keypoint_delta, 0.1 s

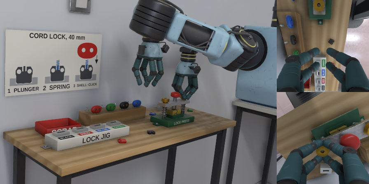R 202 260 1326, 0 100 0, -94 0 -35, 0, tips 19 -7 130, 19 7 130, -19 5 130, -19 -7 130. L 46 190 1152, 0 100 0, 71 0 -71, 14, tips 19 15 131, 19 -15 131, -19 -15 131, -19 15 131. Base. Camera 360, 2 19 98, 100 -9 0

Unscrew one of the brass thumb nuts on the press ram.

R500498500511501505488501494t499492501i500508501m500510501r500492501 L500500500503500497497500503t500500499i500500500m500500500r500500500 B500500500
